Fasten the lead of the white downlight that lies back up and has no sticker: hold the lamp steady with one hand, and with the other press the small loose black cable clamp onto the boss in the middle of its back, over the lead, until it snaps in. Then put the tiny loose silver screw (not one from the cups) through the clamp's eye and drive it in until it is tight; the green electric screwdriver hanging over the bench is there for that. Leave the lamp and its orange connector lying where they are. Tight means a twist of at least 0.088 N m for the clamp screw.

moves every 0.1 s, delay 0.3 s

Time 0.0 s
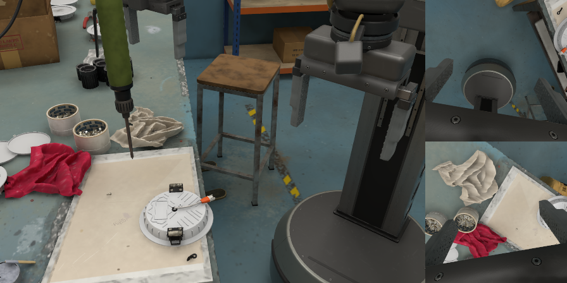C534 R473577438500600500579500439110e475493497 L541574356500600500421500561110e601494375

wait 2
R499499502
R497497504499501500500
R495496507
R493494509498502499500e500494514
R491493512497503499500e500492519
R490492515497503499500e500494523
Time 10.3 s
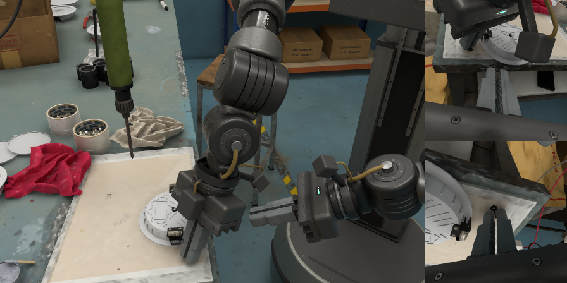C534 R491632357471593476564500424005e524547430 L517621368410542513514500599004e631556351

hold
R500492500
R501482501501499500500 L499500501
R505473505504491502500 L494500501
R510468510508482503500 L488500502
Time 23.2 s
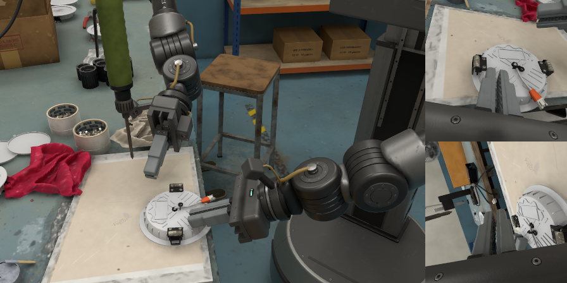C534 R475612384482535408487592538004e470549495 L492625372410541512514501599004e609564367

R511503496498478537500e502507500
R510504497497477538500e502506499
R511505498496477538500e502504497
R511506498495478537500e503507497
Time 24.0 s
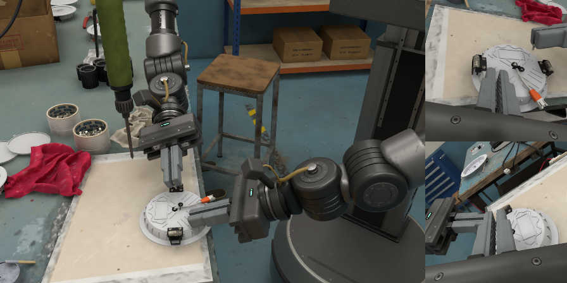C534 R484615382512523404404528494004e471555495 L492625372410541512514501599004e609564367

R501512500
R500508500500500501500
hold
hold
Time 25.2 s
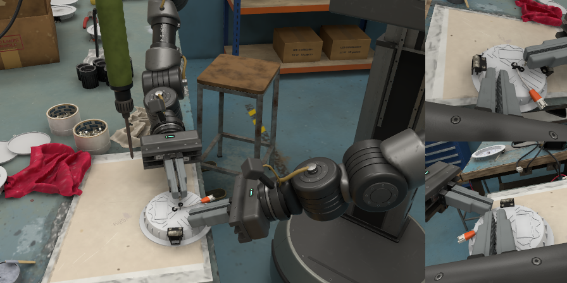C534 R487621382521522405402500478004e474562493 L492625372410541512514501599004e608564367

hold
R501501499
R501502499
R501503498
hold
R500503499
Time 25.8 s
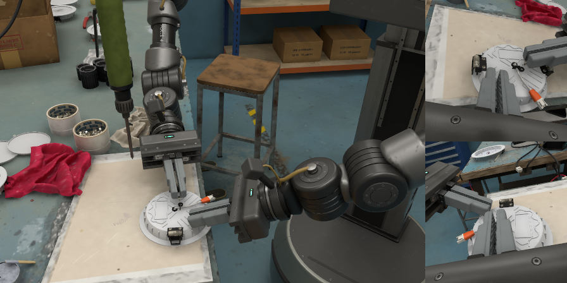C534 R486621382521522405402500478004e474562493 L492625372410541512514501599004e608564367

R500504499
R500504500
R500503500
R499503500
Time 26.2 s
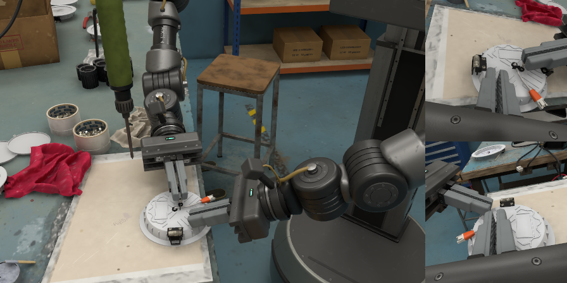C534 R487622381521522405402500478004e474563492 L492625372410541512514501599004e608564367

R500503499
R500503499
hold
hold
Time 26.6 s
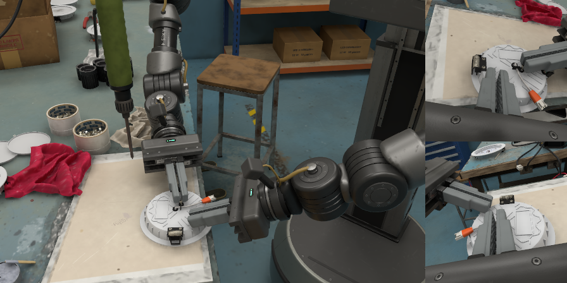C534 R487623381521522405402500478003e475563492 L492625372410541512514501599004e608564367

R500501499500500500510
hold
hold
hold
hold
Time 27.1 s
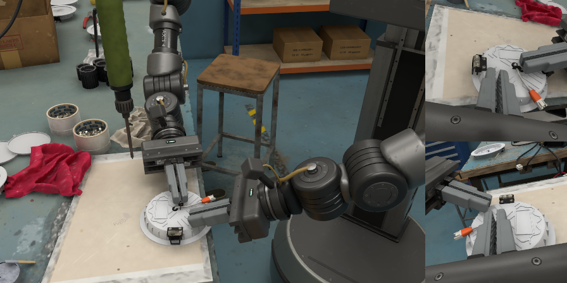C534 R487623381521521405402500478004e475564492 L492625372410541512514501599004e608564367

hold
R498491501500500499500
R496481504500502498500
R488468512498508494500
R480460520496513490500
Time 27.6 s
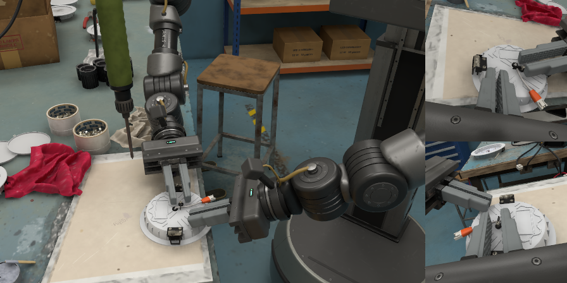C534 R487622381521521405402500478014e474563492 L492625372410541512514501599004e609564367

R476453523494514491500
R477452522494511494540e490479533
R478451518494507497540e492477529
R480450516494504500540e494478528
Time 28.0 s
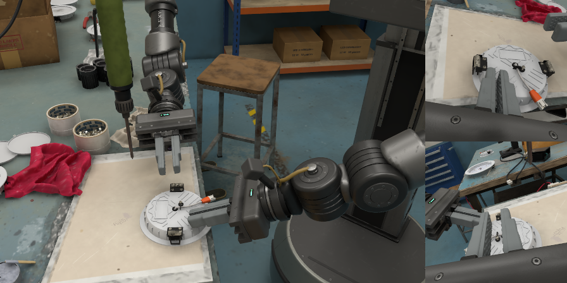C534 R481608387510516402401509492014e471558501 L492625372410541512514501599004e608564367

R482448513493502503540e496479525
R484448511493500504527e497478522
R486447508492498505500e498479518
R488446504492496505500
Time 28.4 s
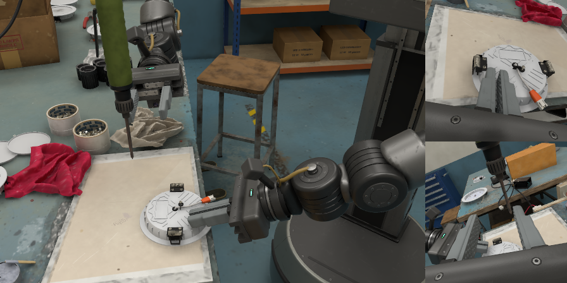C534 R472586396500507400401512501053e467548515 L492625372410541512514501599004e609564367

R490446501491494504500
R492450498491492502500
R495469492
R498487488498498500500
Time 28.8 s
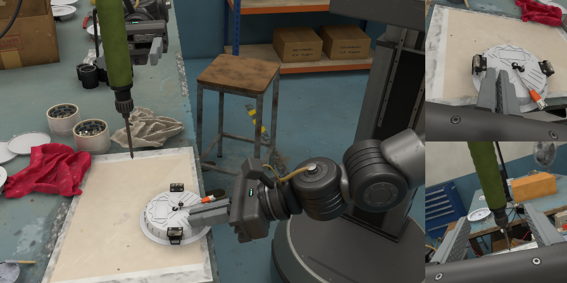C534 R466560399505493400400504494073e466537524 L492625372410541512514501599004e609564367

R501498490
hold
R499501499
hold
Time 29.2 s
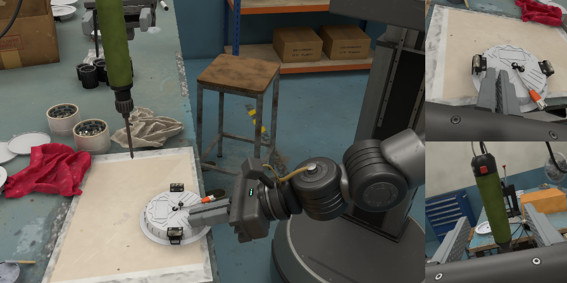C534 R465551395511488401401503489073e466536522 L492625372410541512514501599004e609564367

hold
R500500493
R501499485
R503498476
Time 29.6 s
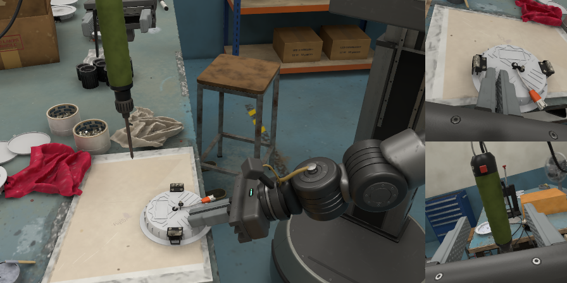C534 R465551395510488401401503489073e466536522 L492625372410541512514501599004e609564367

R503497470
R503497467e501498469
R503497467e502497469
R503496467e503498470
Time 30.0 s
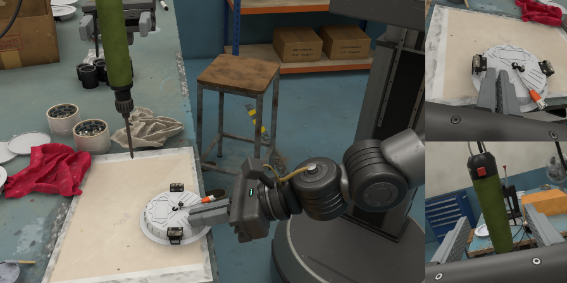C534 R466550388511488401401503489073e466536517 L492625372410541512514501599004e609564367

R503497469500501500494
R502498476
R501499483
R500499490
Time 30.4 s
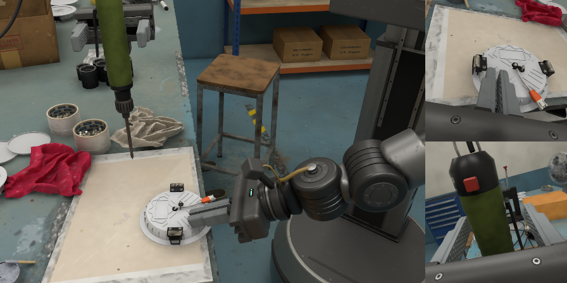C534 R468548372510488401401503489073e467536500 L492625372410541512514501599004e609564367

R500500494500500500494
R500500497
hold
hold
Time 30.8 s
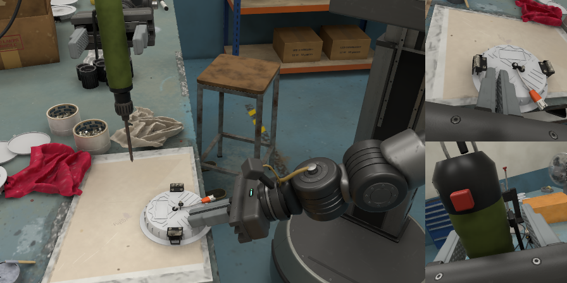C534 R468548367510488401401503490061e468536495 L492625372410541512514501599004e609564367

hold
hold
R499501499500500500497
hold
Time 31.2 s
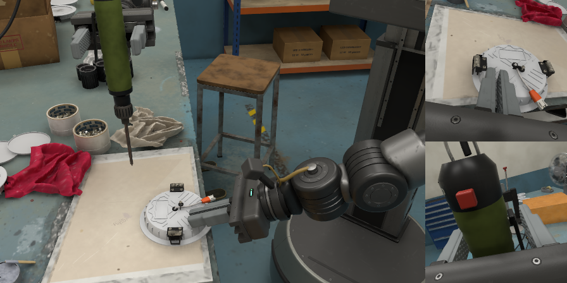C534 R468548367510488401401502490061e468536495 L492625372410541512514501599004e609564367

hold
hold
hold
hold
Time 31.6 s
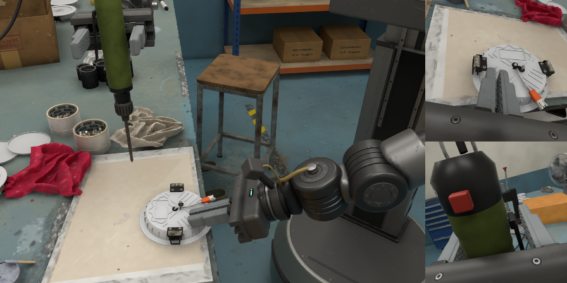C534 R468548367510488401401502490058e468536495 L492625372410541512514501599004e609564367

hold
R500501500500500500497
hold
hold
R499500499500500500497
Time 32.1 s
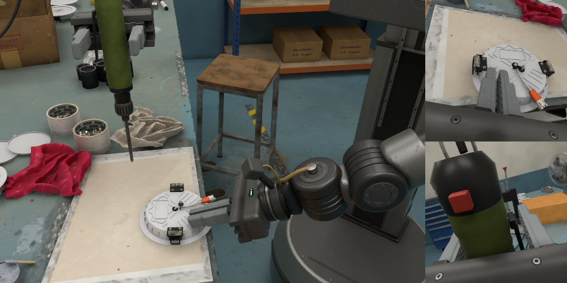C534 R468548367510488401401502490058e468536495 L492625372410541512514501599004e609564367

hold
R499500499500500500497
hold
R500501499500500500497
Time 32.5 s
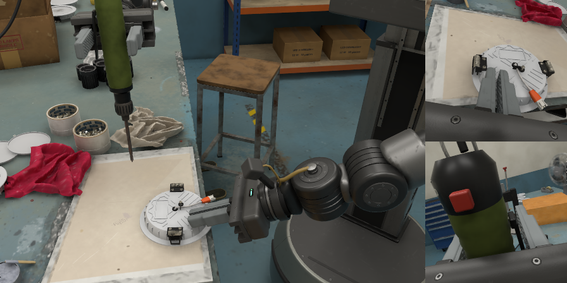C534 R468548367510488401401502490052e468536495 L492625372410541512514501599004e609564367

hold
R500501500501500500497
hold
R499500499500500500497
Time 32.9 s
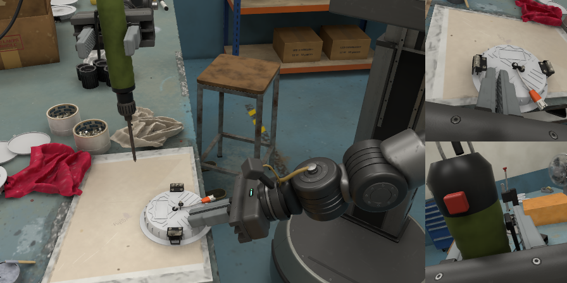C534 R468548367510488401401502490046e468536495 L492625372410541512514501599004e609564367

R499500499
hold
hold
hold
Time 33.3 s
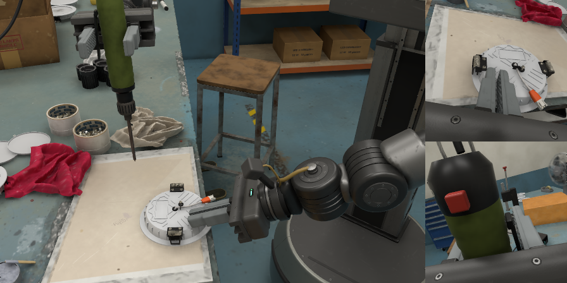C534 R468548367510488401401502490043e468536495 L492625372410541512514501599004e609564367

R506506499501500500500
R514513498503500501500
R523521497505500501500
R528525497506500501500
R531528497507500502500
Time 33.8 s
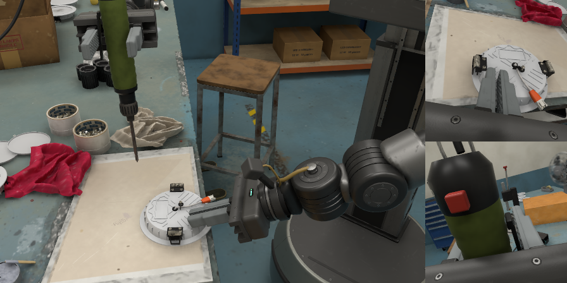C534 R471550367510490401401502490043e468536495 L492625372410541512514501599004e609564367

R530528497507500502500e502501492
R522525497e503503490
R513523498503499501500e502506494
R505521499
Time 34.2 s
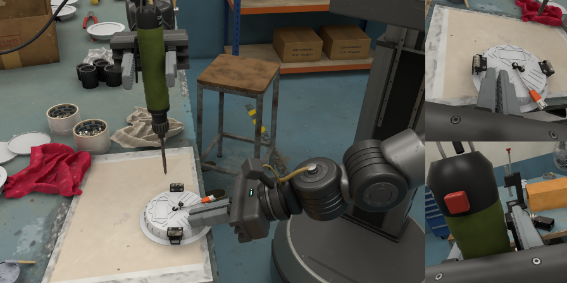C534 R482560366510498401400501490043e468537493 L492625372410541512514501599004e609564367

R501520500501500500500
R499515499
R500511499
R500506499
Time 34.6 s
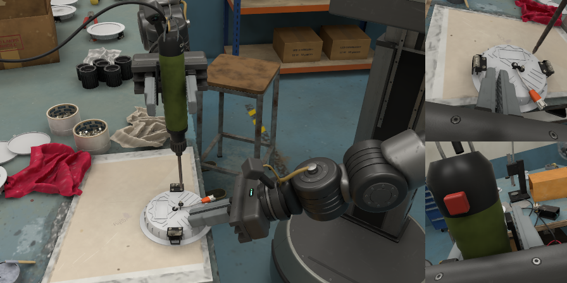C534 R488569366511502401401500489043e469540490 L492625372410541512514501599004e609564366

hold
hold
hold
hold
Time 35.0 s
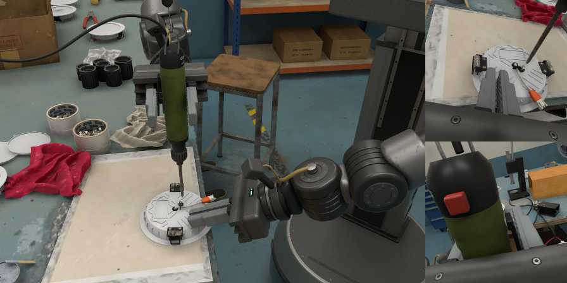C534 R487573366510502401401500490043e470544490 L492625372410541512514501599004e609564366

hold
hold
hold
hold
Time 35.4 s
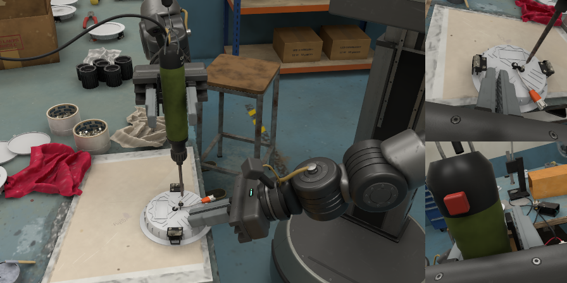C534 R487573366510502401401500490043e470544490 L492625372410541512514501599004e609564366

hold
hold
hold
hold
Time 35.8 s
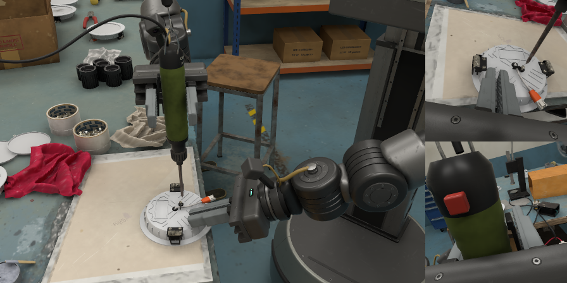C534 R487573366510502401401500490043e470544490 L492625372410541512514501599004e609564366

R499503500
R498504500
R497505500
R497505499
R498504499
R500504499
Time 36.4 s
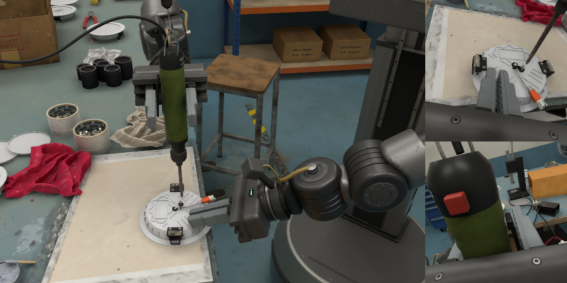C534 R487573366510502401401500490043e470544490 L492625372410541512514501599004e609564366

R500503499
R500504499
R500503499
R500504500
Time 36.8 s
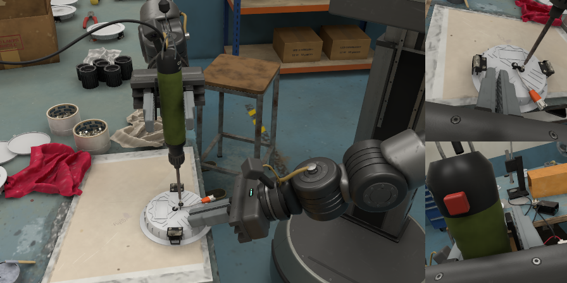C534 R486575366510502401401500490043e470545490 L492625372410541512514501599004e609564366

hold
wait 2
R499505499500500500492
R499506499
R499507499
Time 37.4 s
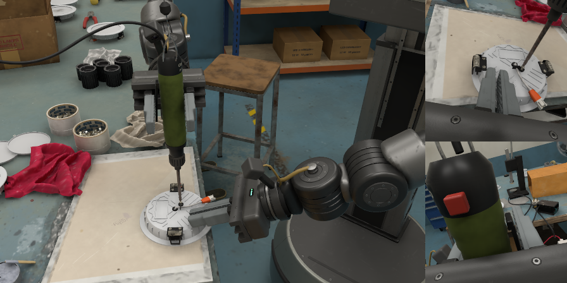C534 R487575366510502401401500490043e470545490 L492625372410541512514501599004e609564367

R500508499501500500492 L500506499
hold
hold
R499508499
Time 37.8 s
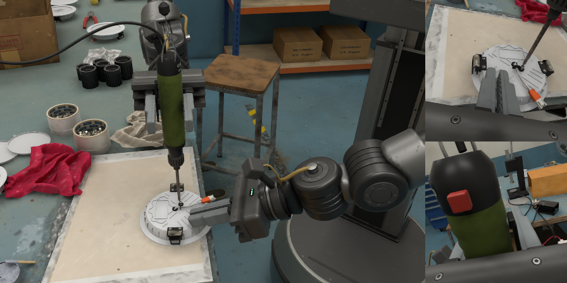C534 R487575366510502401401500490040e470546489 L492625372410541512514501599004e609564367

hold
hold
hold
hold
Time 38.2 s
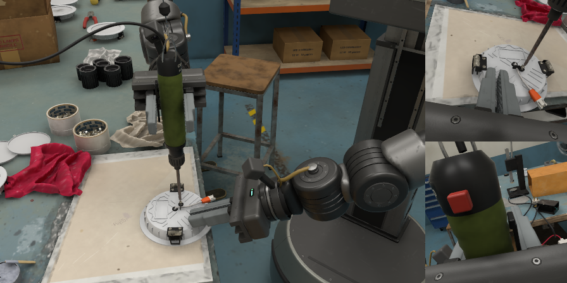C534 R487575366510502401401500490040e470545489 L492625372410541512514501599004e609564367

hold
hold
hold
hold
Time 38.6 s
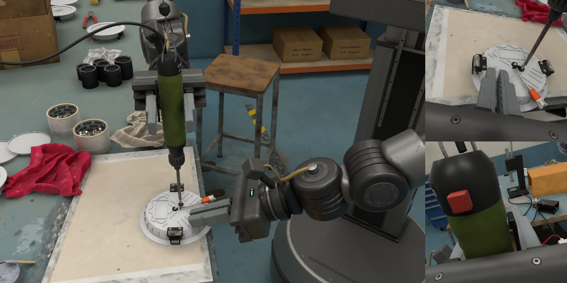C534 R487575366510502401401500490040e470545489 L492625372410541512514501599004e609564367

hold
hold
hold
hold
